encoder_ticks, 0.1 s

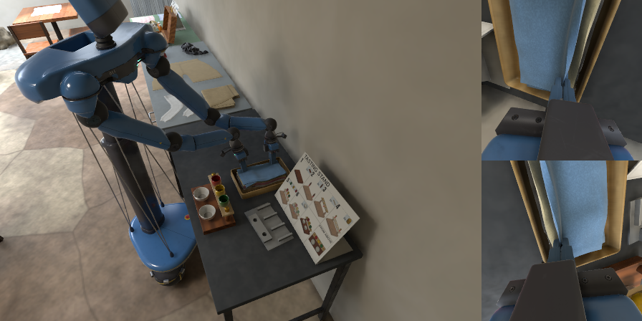R joints -49 42 43 -17 -78 7, 529 204 883, 30 -9 -95, 66 -70 28, 5. L joints 16 35 56 14 -84 -153, 656 323 882, 19 -20 -96, -66 69 -27, 5. Torso joints 742. Base. Camera 1009 -838 2015, -32 66 -68, 91 41 -3
1490,2526,2534,1852,1165,2129,5,2229,2443,2688,2211,1093,309,5,742,0,0,2048

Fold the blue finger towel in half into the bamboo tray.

1490,2527,2532,1853,1160,2128,30,2230,2441,2694,2208,1095,308,29,742,0,0,2048
